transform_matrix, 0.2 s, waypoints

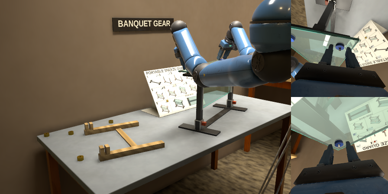R 604 -724 337, 44 -24 -86, 48 88 0, 40. L 587 -251 336, 1 -50 -87, 100 2 0, 39. Base. Camera -75 956 532, 60 -76 -25, -79 -62 -2
right matrix: -0.759 0.476 0.445 0.604 0.412 0.879 -0.239 -0.724 -0.505 0.002 -0.863 0.337; gripper: 0.040
left matrix: -0.019 1.000 0.010 0.587 0.867 0.022 -0.499 -0.251 -0.499 -0.001 -0.867 0.336; gripper: 0.039
base: 0.000 0.000 0.000

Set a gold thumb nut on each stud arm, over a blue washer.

right matrix: -0.763 0.476 0.438 0.600 0.410 0.879 -0.242 -0.720 -0.500 -0.005 -0.866 0.352
left matrix: -0.027 1.000 0.015 0.588 0.866 0.031 -0.499 -0.244 -0.499 0.000 -0.867 0.346
base: 0.001 0.000 0.000
